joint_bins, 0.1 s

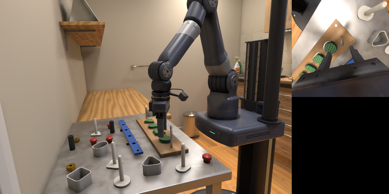R joints -19 30 102 0 47 50, 424 124 79, 0 -1 -100, 50 86 0, 60. Torso joints 529. Base. Camera 644 725 342, -26 -95 -20, -96 27 -6

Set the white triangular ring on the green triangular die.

121 138 112 128 134 121 154 128 128 128 128
